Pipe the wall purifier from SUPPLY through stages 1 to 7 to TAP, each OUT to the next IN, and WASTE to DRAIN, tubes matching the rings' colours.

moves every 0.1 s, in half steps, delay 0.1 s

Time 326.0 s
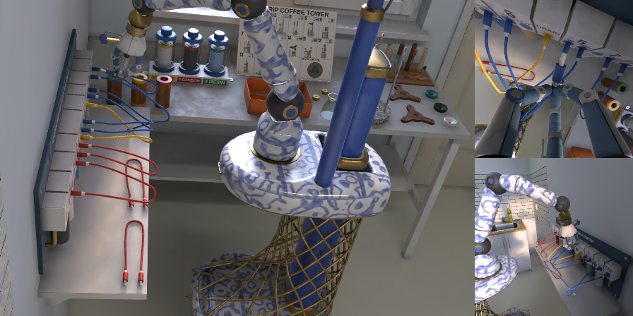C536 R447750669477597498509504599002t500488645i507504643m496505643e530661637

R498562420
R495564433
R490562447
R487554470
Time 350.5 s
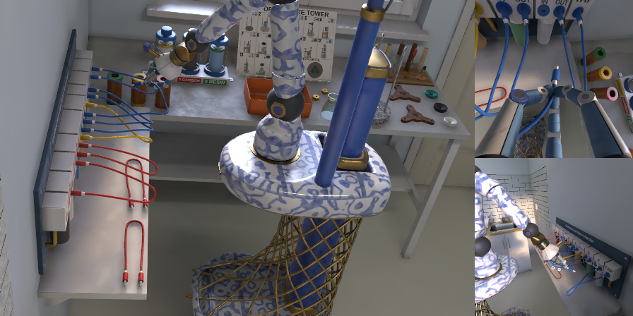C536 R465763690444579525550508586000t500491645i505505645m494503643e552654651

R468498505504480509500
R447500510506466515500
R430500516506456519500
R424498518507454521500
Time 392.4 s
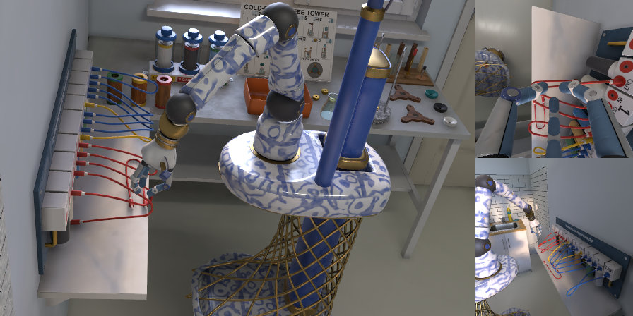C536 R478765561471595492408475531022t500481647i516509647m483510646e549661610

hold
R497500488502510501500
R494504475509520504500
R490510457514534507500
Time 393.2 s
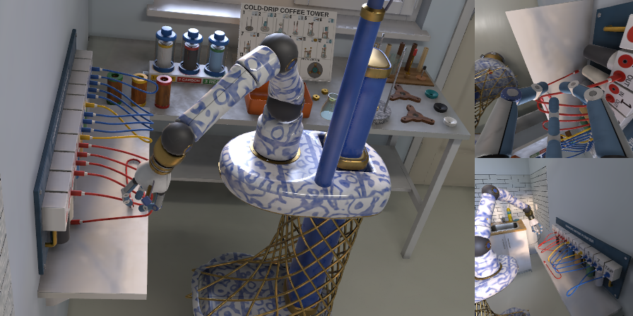C536 R474768549466593518427462557022t500481647i516509647m483510646e549672591

R474532475516544523500
R467540491513542528500
R464546502511538530500
R460550515511532528500
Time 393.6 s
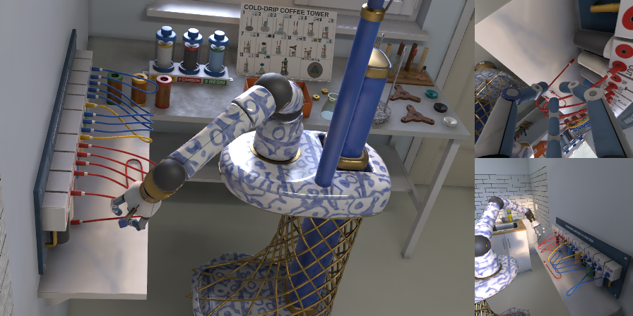C536 R468776546461583539456445571022t500481647i516509647m483510646e548690574

R459552528509526522500
R456554539506518517500
R456558547503512512500
R457558553502508508500
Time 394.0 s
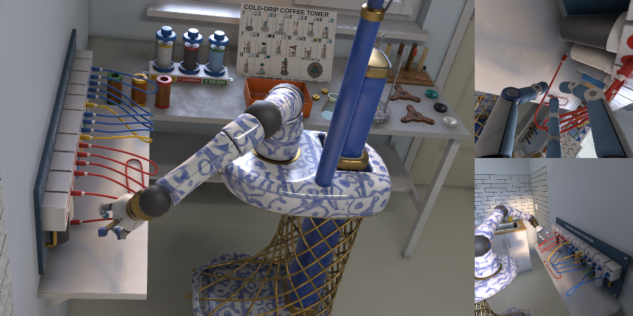C536 R459787553457574552478436573022t500481647i516509647m483510646e544705567

R457558553501506506500
R464552547501504506500
R470542540501502504500
R480528527501502504500
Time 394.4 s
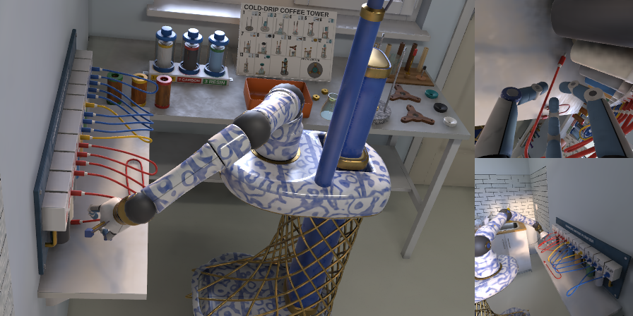C536 R451799563456571555484434573022t500481647i516509647m483510646e539713566

R486518518
R492510510
R496504507
R499502502
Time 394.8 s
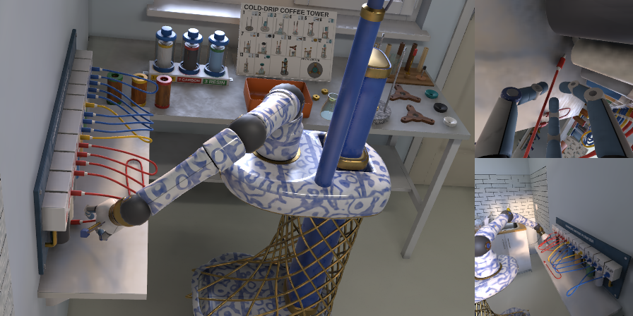C536 R448802567456571555485433573022t500481647i516509647m483510646e537716566

hold
hold
hold
R495504505496500501500
R491510512494500501500
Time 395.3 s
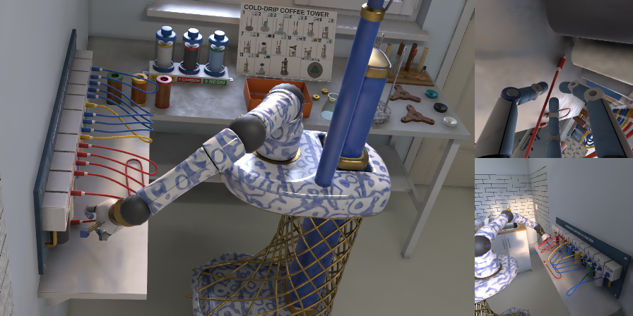C536 R448803567456571555485434573022t500481647i516509647m483510646e536716567

R488516517493500504500
R488518519491500504500
R488518519491500504500
R486518518492500502500
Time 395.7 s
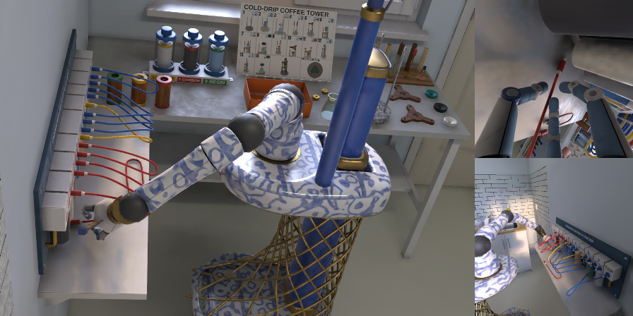C536 R445806570454573552487437577022t500481647i516509647m483510646e536716567

R487516515494500501500
R489516513
R492512510
R494510508t500503500i498499500m502499500
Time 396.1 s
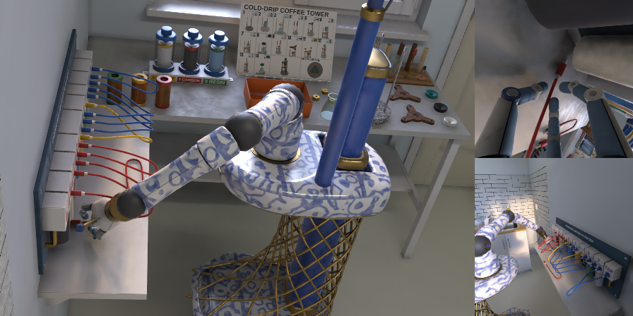C536 R443809573453574549488440579022t500481647i516509647m483510646e534716568

R494510508t500503499i496498499m503498499
R493510506t500509496i489493494m511494495
R495506503t500501499i498499499m501499499
Rt500506498i493496497m507496497
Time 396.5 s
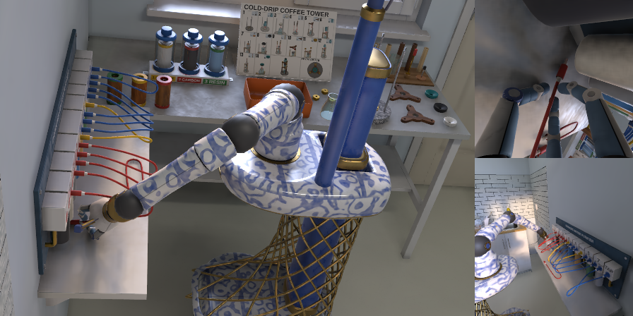C536 R441812575454574549488440579014t500485645i512507645m487508645e532718568

Rt500497502i504502503m496502503
Rt500502499i497498498m503498499
Rt500509496i488493493m511493494
Rt500517491i479488485m520488486
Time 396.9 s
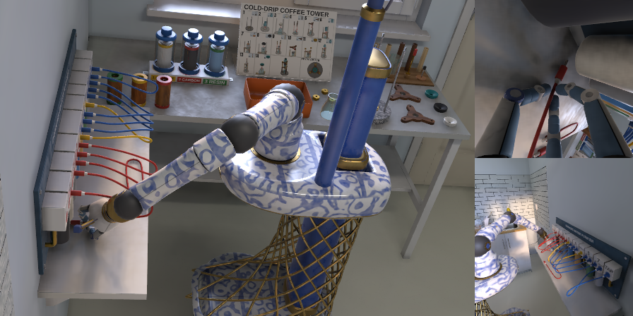C536 R441812575453574548488440579010t500486645i511506645m489506645e532718568

Rt500515492i481489487
Rm516491489
Rm515491490
hold
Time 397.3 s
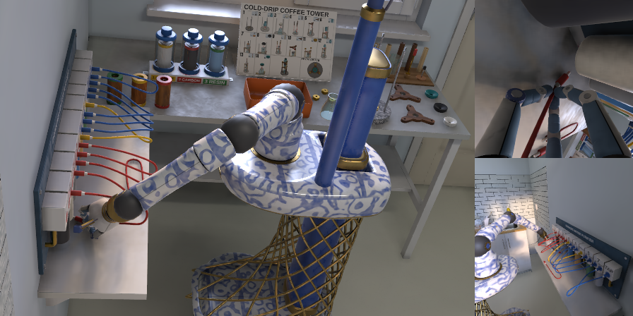C536 R441812575453574548488440579001t500489644i505506643m494503642e532718568

hold
R508488492t500514492
R521476483496498499500i484488488
R535466467481494498500
R547462456466488496500
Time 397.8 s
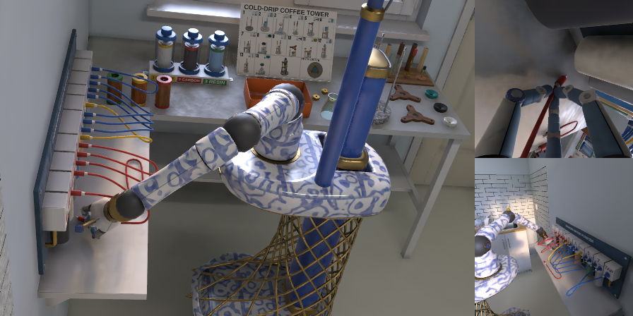C536 R443810573453575547487441580000t500489644i505505643m495503642e534716568

R551458455455486494500
R546456461451486493500t500515492
R538454469449484493500
R533452474449484493500
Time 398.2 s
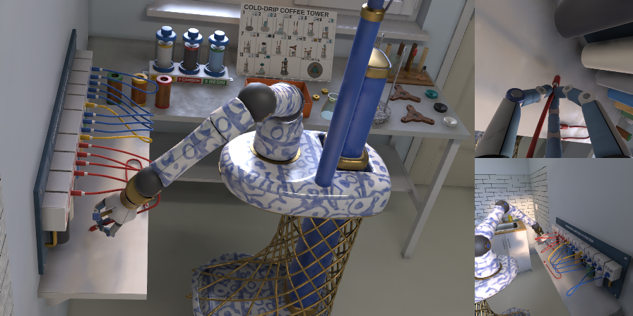C536 R453801563453586519477468592000t500489644i505505643m494503642e540694575

R531450474449484491500
R531450474447484492500i484488487
R529450475447484494500
R527448475450484495500
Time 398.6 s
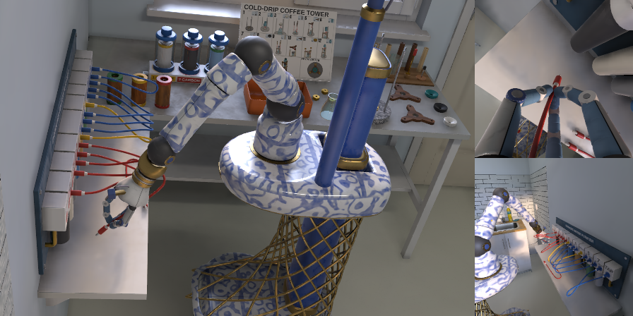C536 R460792556457588480466504594000t500489644i505505644m495503642e533675596

R519446477455490500500
R510444479463500507500
R498446484475512514500
R489446488486522520500
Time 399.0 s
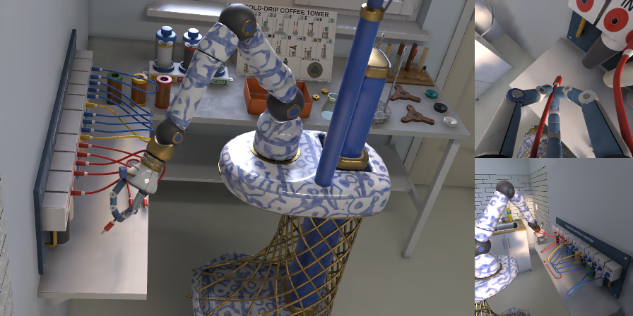C536 R464780550458577452460532586000t500489644i505505644m495503642e524668619

R480446492496532526500
R472444494501540531500
R470448495504544534500
R470460495504546534500
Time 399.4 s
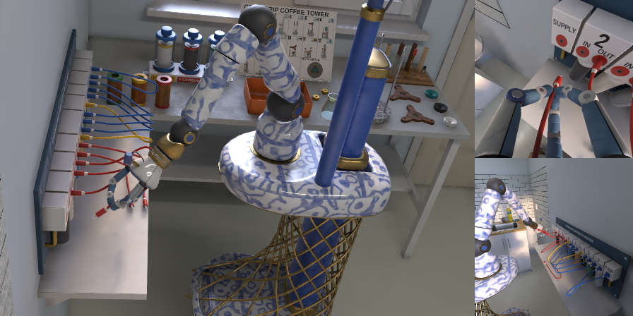C536 R460768548436564459473531591000t500489644i505505644m495503642e538664609

R472488494504544534500
R476514493505540530500
R478528495505528521500
R481530496503516512500
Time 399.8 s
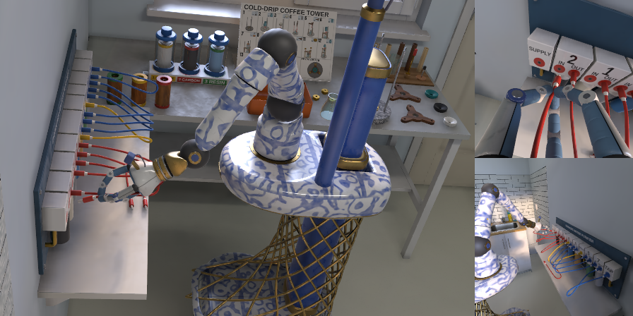C536 R453764548414548483495525597000t500489644i505505644m495503642e549672591

R485524499
R489516498
R494508499
R498504499
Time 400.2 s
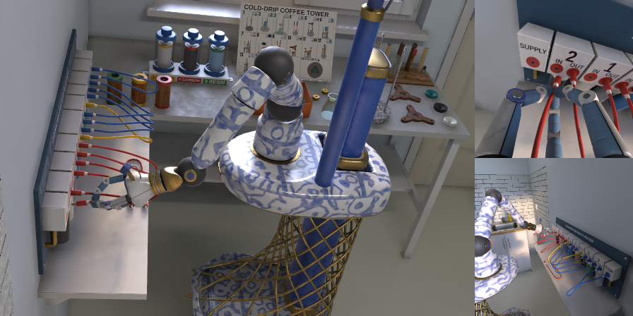C536 R450769548410543490501524597000t500489644i505505644m495503642e547678584

hold
hold
hold
hold
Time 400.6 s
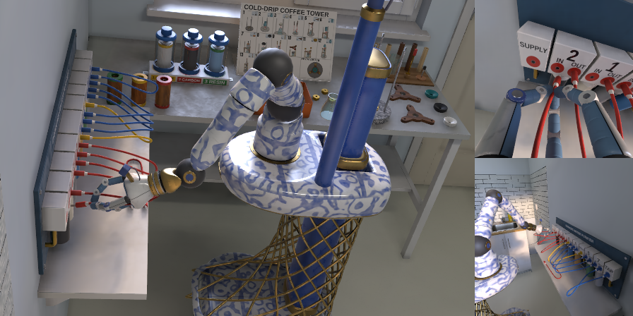C536 R450770548410543490501524597000t500489644i505505644m495503642e547679584

hold
R504500501500498502500
R511500502499498506500
R513502503499494515500
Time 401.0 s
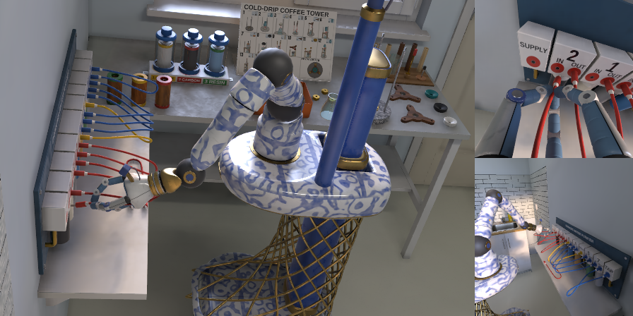C536 R450770548410543490500524597000t500489644i505505644m495503642e547679584

R515504503497490523500
R513506501496488528500
R511508502497486530500
R509508502496486526500
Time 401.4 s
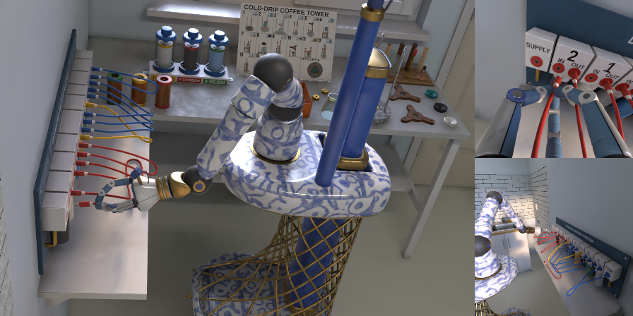C536 R452770548406529483490525596000t500489644i505505644m495503642e547682581

R506506501497488521500
R504504499498492517500
R504502499498496511500
R502502501499498506500
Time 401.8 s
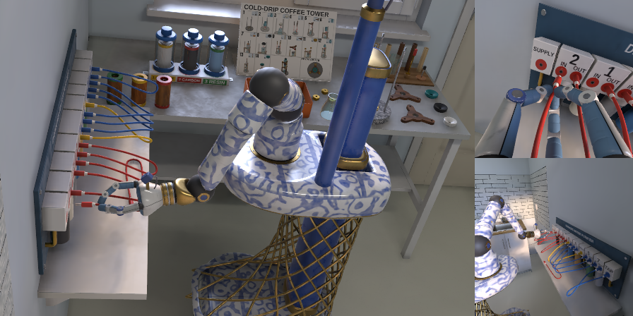C536 R454771548404513474478524594000t500489644i505505644m495503642e546688576

hold
hold
hold
hold
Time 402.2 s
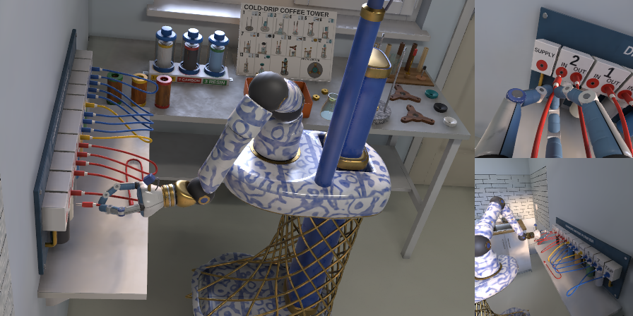C536 R454771548404510473476524594000t500489644i505505644m495503642e546690575

R490494502499498504500
R480492503500496508500
R480498503499496506500e494514493
R488502501
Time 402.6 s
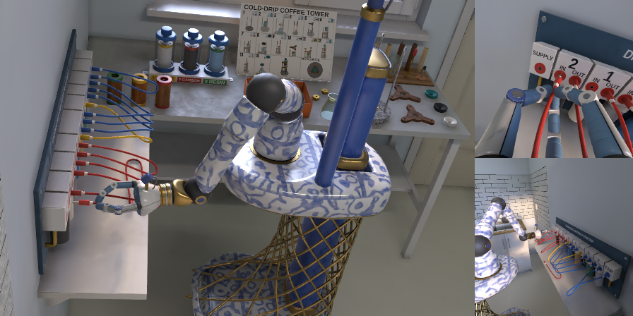C536 R451770548404507471474523594000t500489644i505505644m495503642e544691575

R492504500
R492504500
R492504500
R494502499
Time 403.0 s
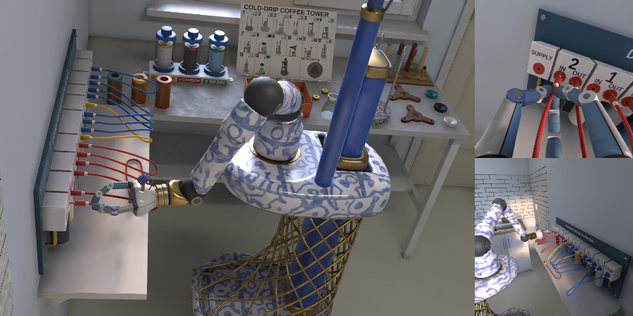C536 R449771548405506471473523593000t500489644i505505644m495503642e543693574

R494500499
R494500499
R494500501
hold
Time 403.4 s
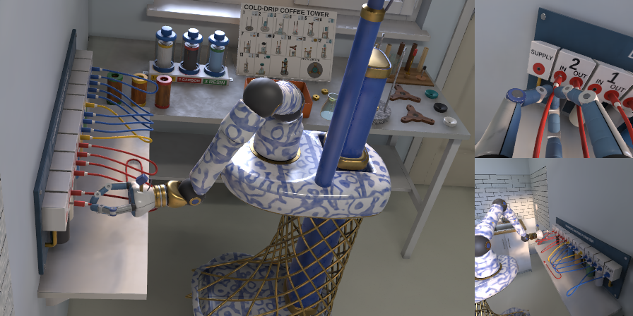C536 R449772548405506471473523593000t500489644i505505644m495503642e543694574

hold
R496498501
Rt500514493i485489489m514492491
R495498503t500513494i486490490m513492492
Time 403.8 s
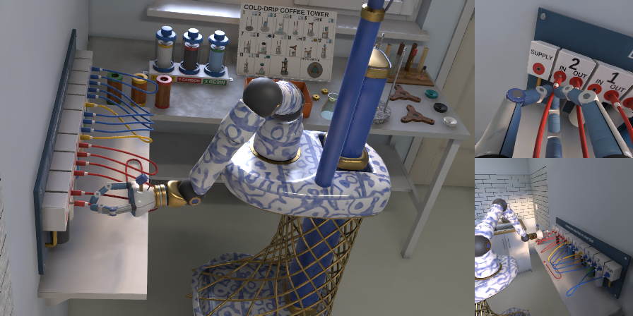C536 R449771548405506470473523593000t500489644i505505644m495503642e543694574

R493498504t500512494i487490491m512493493
R489498505
R486500503
R484500500i488491491m511493493
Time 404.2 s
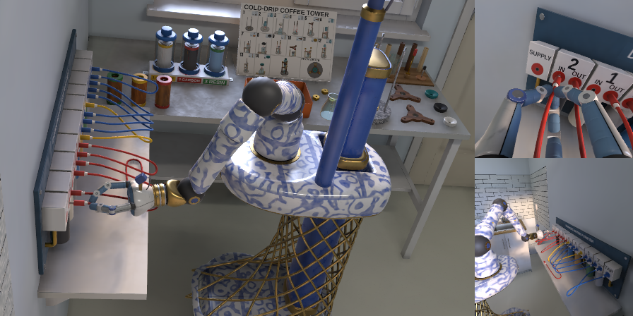C536 R448771549405506470473523593000t500489645i505505644m495503642e542694574

R484500500t500511494
R485502499m511494494
R490500500i488492492
Rm510494494
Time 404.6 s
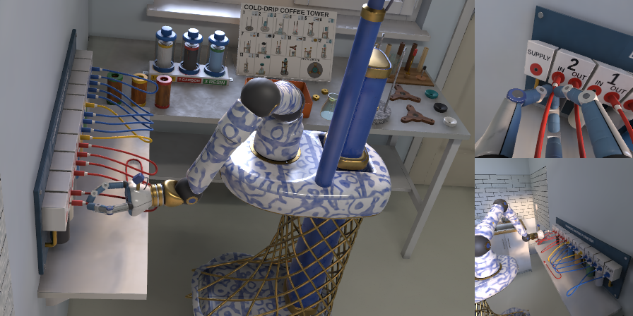C536 R447772548405506470473523593000t500489645i505504644m495503642e541694574

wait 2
R492500500t500509495i490493493m508496495
R494500501t500501498i500499498m499501500
R496500501t500491501i511505502m489507504
R496500499501500498500t500488502i514507503m485509505
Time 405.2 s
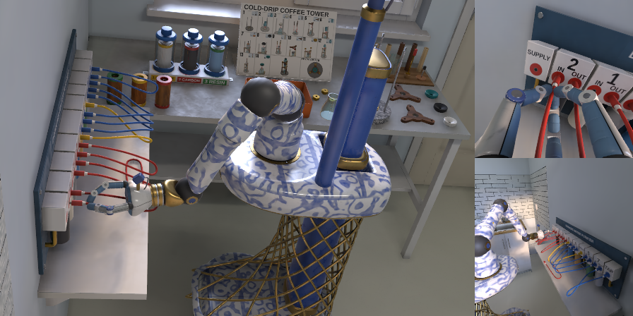C536 R447772549405506471473523593002t500488644i506505643m494503642e541694574

R496498499510498491500t500488502i515507504m487508504
R498494499521496485500t500494501i508504502m493504502
R498492500532492478500t500499501
R496492499537490473500t500501500
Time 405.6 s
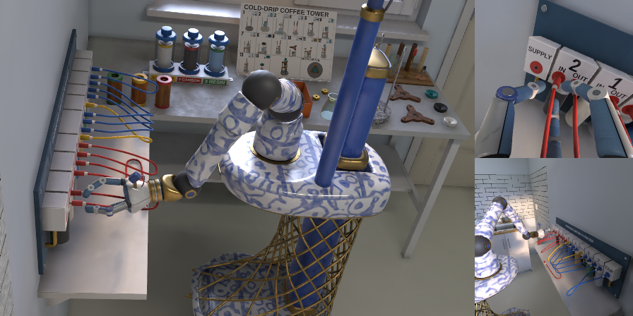C536 R446771548406517470472515595031t500476647i520512647m480511647e542690576

R496492499539490473500
R496492499539492473500
R495492497538492471500
R495494497536492471500
